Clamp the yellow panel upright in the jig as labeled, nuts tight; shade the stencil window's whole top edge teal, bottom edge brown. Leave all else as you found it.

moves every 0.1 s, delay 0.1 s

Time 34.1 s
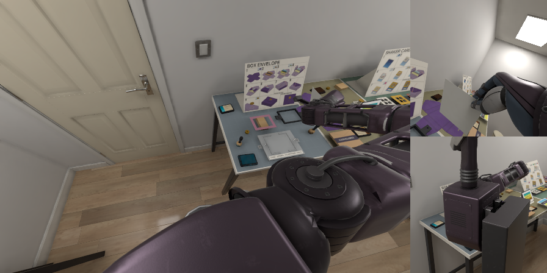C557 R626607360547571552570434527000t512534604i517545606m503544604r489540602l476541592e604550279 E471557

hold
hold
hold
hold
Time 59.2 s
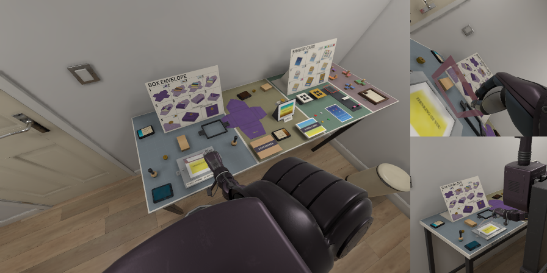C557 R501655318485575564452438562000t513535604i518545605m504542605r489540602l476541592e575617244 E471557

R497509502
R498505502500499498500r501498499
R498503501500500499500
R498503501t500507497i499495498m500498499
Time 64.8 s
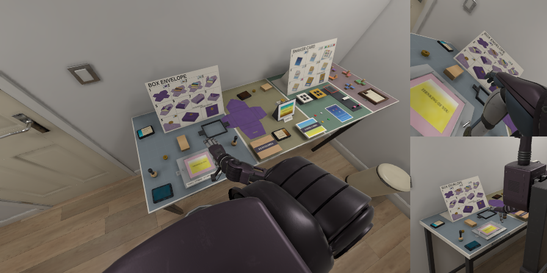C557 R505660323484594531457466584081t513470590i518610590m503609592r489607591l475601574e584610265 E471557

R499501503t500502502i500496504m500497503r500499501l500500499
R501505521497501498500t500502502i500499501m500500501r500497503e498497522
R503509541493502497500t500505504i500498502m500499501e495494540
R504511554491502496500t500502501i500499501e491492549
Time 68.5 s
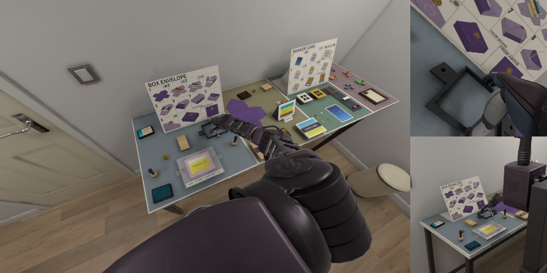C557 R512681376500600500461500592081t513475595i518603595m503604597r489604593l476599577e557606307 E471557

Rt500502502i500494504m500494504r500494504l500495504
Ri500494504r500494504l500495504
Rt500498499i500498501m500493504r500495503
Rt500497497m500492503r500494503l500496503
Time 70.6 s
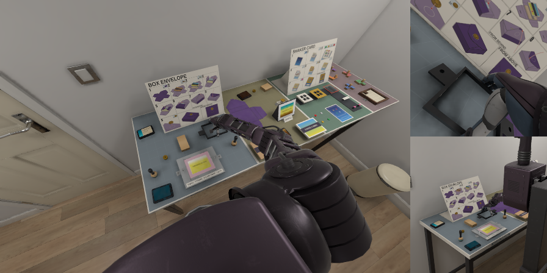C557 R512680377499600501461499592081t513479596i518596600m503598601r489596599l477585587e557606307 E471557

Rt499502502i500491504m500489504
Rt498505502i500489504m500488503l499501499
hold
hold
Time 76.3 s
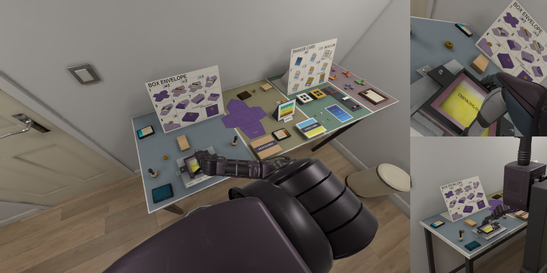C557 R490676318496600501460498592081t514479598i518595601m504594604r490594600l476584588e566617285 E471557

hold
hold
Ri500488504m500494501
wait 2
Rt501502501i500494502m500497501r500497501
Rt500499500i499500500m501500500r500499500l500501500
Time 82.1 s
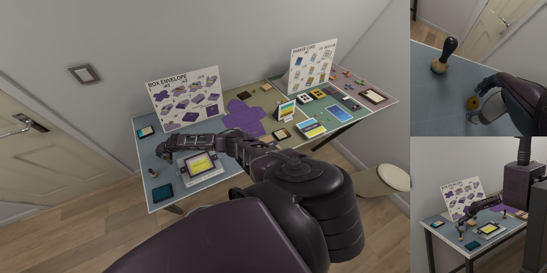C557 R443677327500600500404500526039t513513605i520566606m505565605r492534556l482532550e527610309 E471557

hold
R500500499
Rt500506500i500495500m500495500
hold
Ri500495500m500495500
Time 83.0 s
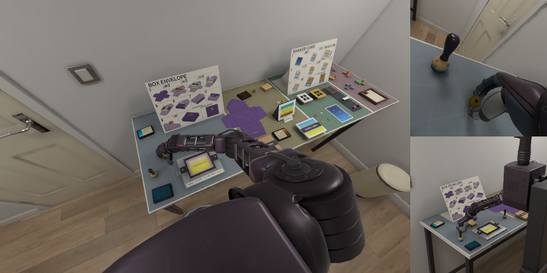C557 R443678327500600500404500526023t513521605i520557606m505557605r492534556l482532550e527611308 E471557

Rt500500499i500499500m501495500
Rt500504499i500497499m500498499
Rt501512497i499495498m500496498r500500498l500501499
Rt502519495i499492498m500494497l500500498
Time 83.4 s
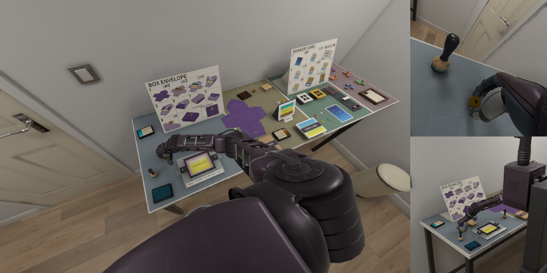C557 R443678327500600500404500527021t513521605i520555606m505554606r492534556l482532550e527611308 E471557

Rt501515496i499493498m500495498r500500497
Rt501513496l501500498
Rr500500498l501500498
Rr500500498
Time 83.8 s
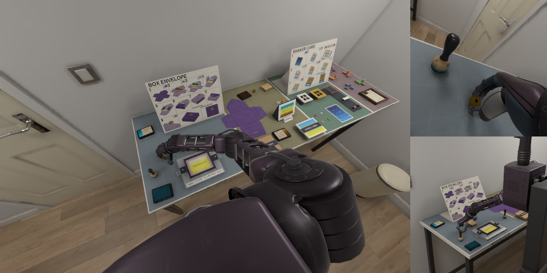C557 R443678327500600500404500527019t513523604i520555606m505554605r492534553l483533548e527611308 E471557

Rr500500498l500500498
hold
Rr500500498l500500498
hold
hold
R499499498r500501498l500501499
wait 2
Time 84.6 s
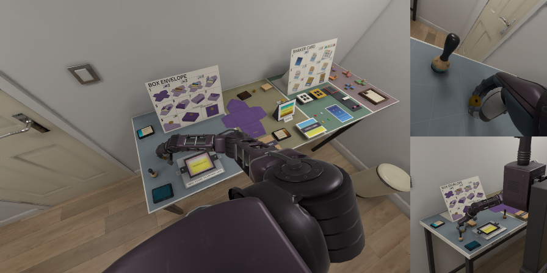C557 R443678327500600500404500527019t513523604i520555606m505554605r492534549l482533544e527611308 E471557

hold
R500496499e502496504
R501490499500499500500m500494497r499501499l500501499
R504479497500493500500
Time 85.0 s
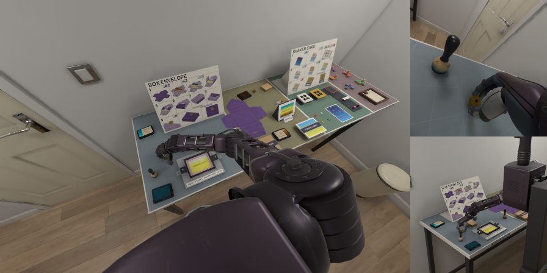C557 R443677327500600500404500527019t513523604i520555606m505554605r492535548l482534544e527611308 E471557

R508473493500487500500
R513475491500483500500t502514497r500501499
R516484488500481500500t502515496i498491498m499493498
R516492487500480500500t502517495i498491497m499492497
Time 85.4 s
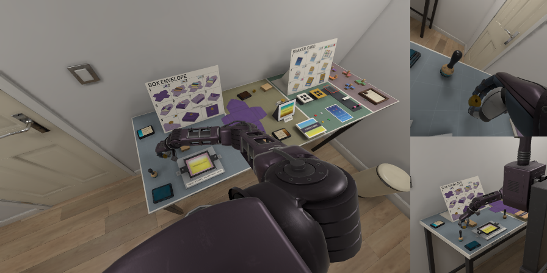C557 R447668325500600500400500509019t513523604i520554606m505554605r491536547l482535543e532605314 E471557

R516496487500480500500t502518494i498490497
R516498487499480500500
R517498486499480499500
R517499486500481499500
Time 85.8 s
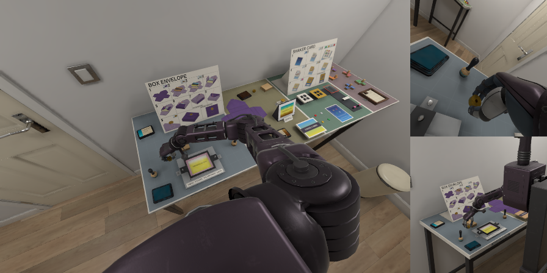C557 R454667320499600500402500482018t513523604i520554606m504553605r492536547l482535543e537600317 E471557

R517499486500481500500
R517499486500480500500
R517499487500480500500
R516500487500480500500
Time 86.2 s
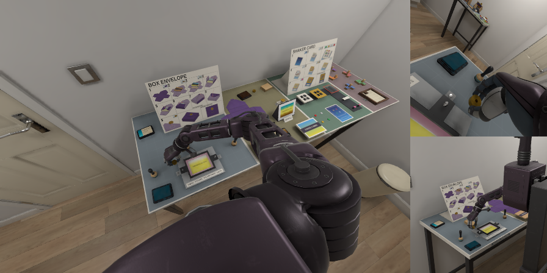C557 R460667315500600500410500457018t514523604i520554606m504553605r492536547l482535543e541598319 E471557

R516500487500481500500t500517495
R514500488500482499500
R513501489500485499500
R511503491500487500500
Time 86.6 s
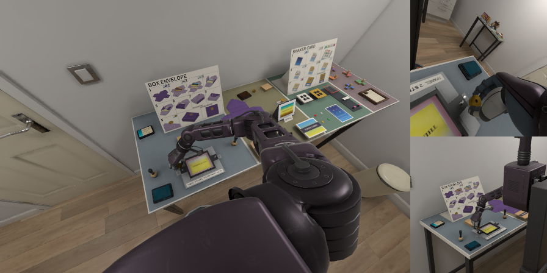C557 R467667310500600500423500436018t513523604i520554606m504553605r492536547l482535543e543597319 E471557

R509505492500488500500
R505504495
hold
R500500499
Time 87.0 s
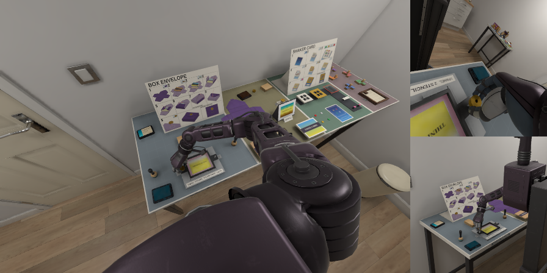C557 R470668308500600500432500426018t512523604i520554606m504553605r492536547l482535543e543598318 E471557

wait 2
R499501499
R499503499
R499504499
R500504499
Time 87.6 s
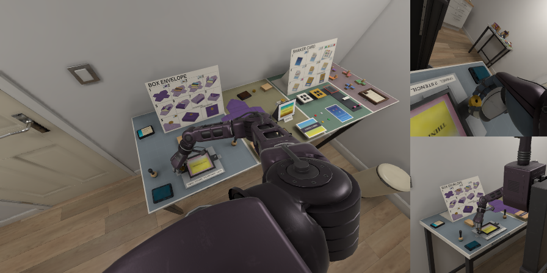C557 R470669308500600500432500426018t512523604i520554606m504553605r492536547l482535543e543598318 E471557

R500504499
R499504499
R499504499
R499504499
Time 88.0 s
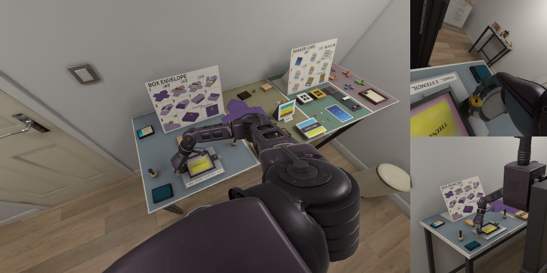C557 R470671308500600500432500427018t512523604i520554606m504553605r492536547l482535543e542599318 E471557

hold
R500501499500503500500
R500501499500521499500e514497499
R500501499500542499500e529505489
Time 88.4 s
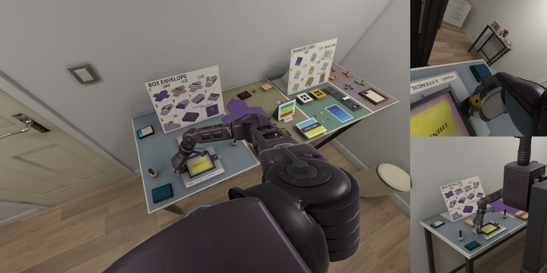C557 R470672308500600500430500429018t512523604i520554605m504554605r492536547l482535543e542599317 E471557

R500500498500555500500e538523470
R500500498500558501500e536538453
R499500498500560501500t504518494
R499500499501561500500
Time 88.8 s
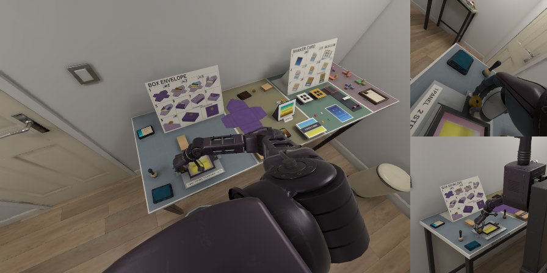C557 R470672308501600499400501492018t510523604i520554605m504554605r492536547l482535543e554607308 E471557

R499500500501563500500
R500500500501564500500
R500500500501564500500
R500500500501562500500t504515496i499492498m500493498
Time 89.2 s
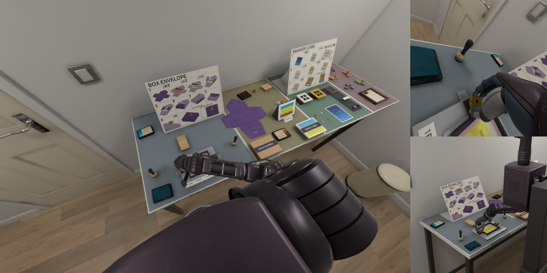C557 R469672308500600499427501568018t511523604i520554605m504554605r492536547l482535543e554623284 E471557

R500500499501544500500t501506499i499496499m500497499e464518450
R500500499501523500500t499499500i500501500m500501500
Rt499497500i500502500m500503500
R500500500500501499500t500495500i500504500m500504500
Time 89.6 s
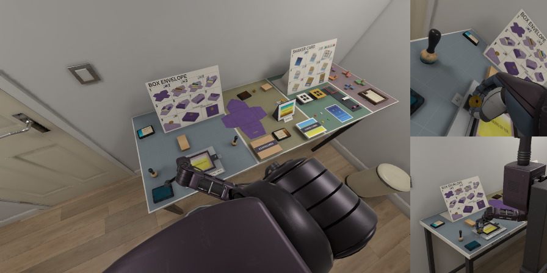C557 R470672308499600500468500595021t511522604i520555606m504555605r492536547l482535543e543631265 E472557

Rt501494500i500506500m500505500r500499503l500500502
Rt501497500i499506499m501504500l500499503
Rt501499500i500503500r500498506l500498505
Rr500500504
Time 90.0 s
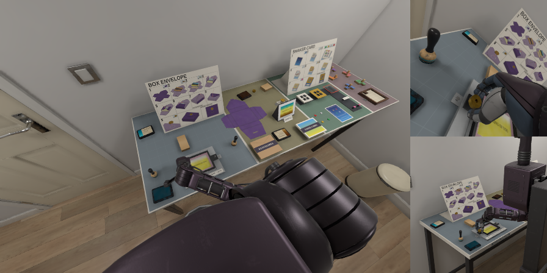C557 R470672308500600500468500595031t512517604i520562605m505560605r492535549l482534545e542631264 E471557

Ri500499500r500500502l500500503
R500501499500498500500t501500500r500500502l501500501e500501493
R500502499500481500500l501500501e513498504
R499501499500459500500l500500501
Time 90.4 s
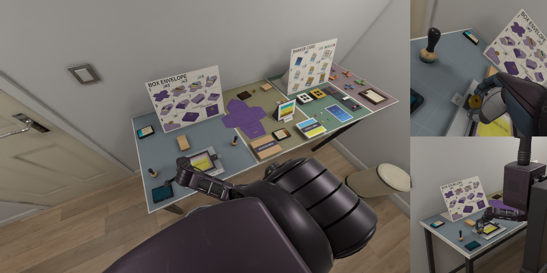C557 R470672308500600500466500594031t512517604i520561605m505561605r492534553l482533548e542631264 E471557

R499500501500444500500r500500502l500500501
R500500501500439500500l500500501
R500500500499438500500
R500500499499438500500t500503500i500497500m500496500
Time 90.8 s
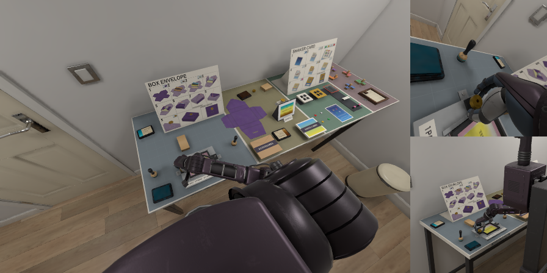C557 R470672308501600501412500547031t513517604i520561605m505561605r492534555l482533550e554624280 E471557

R500500500499439500500t500505500i500495500m500495500
R501500501499439500500m500495500
R500499502499438500500t500504500i500495500m500496500
R500499501499440500500t500502500i500499500m500499500
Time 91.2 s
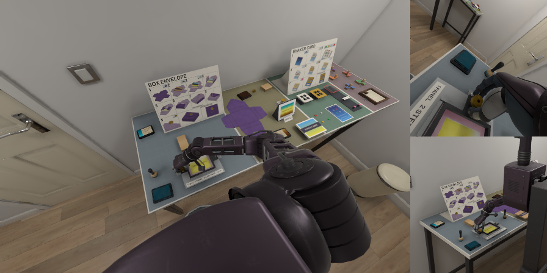C557 R470672308501600501406501466023t513521604i520557605m505557606r492534555l482533550e554609306 E471557

R499498499499457501500t500505499i500497499m500497498
R500498498499479501500t501511497i499494498m500494497r500500497l500500498
Rt501515496i499492498m500492497l501500498
R500499499t501516495
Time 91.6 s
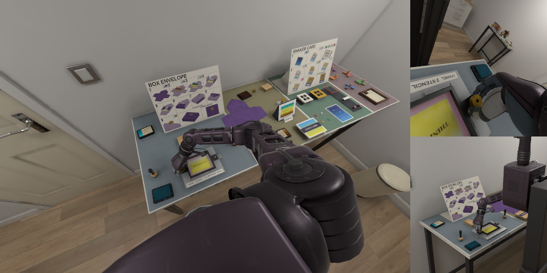C557 R470672308500600500433500426020t513523604i520556605m505555605r492534554l482533549e544604313 E472557

Ri499492498m500492497r500500498l501501498
R500499499500509499500t501522492i499489497m499488496r500500498
R500500499500530499500t501519493i499490497m499490496r500500498l500500498
R500500499500549500500r500500498l500500498
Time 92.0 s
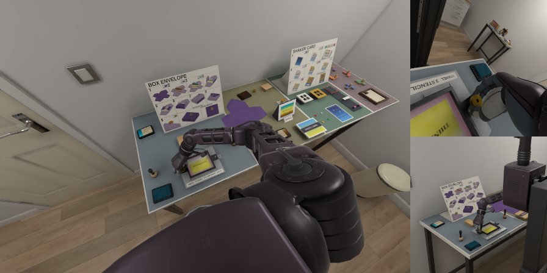C557 R470672308500600500427500432018t513524604i520555605m505555605r492534551l483534547e544604313 E471557

R500499498501558500500r500500498e534514473
R499499498500559500500t502521493i498489497m500489496r500500498l500500498
R498499498500560501500t503522492i498488496m500487495r500501498
R498499499501561501500t504522492i498489496m500488495l500501498
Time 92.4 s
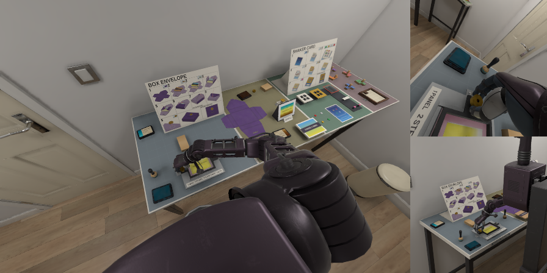C557 R470672308501600499400501501018t511524604i520554605m504555605r492534549l482534544e555610304 E471557

R499499500501562500500t504521493i498491497m500489496
R500499500501564500500t503514496i499494498m500493497
R500499500501563499500t500503500i500499500m500498500l500499501
R500499500501549499500t499499500i500501500m500502500l500499501
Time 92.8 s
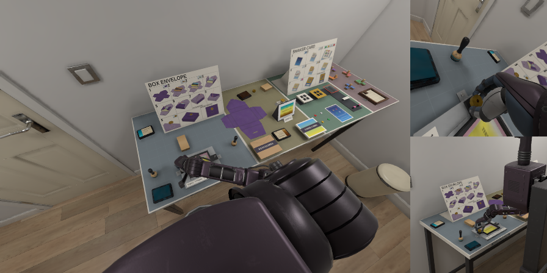C557 R470672308499600499433500574018t511524604i520554605m504555605r492535548l482535543e553625279 E471557

R500499500501507499500t500497500i500503500m500504500
R500500500501466499500t501495500i500506500m500505500r500499501l500500501
R501501501500442499500t502495500i500506500m501505500r500498503l501499503
R501501500499437500500i499504500m501503500r500499505e530464573
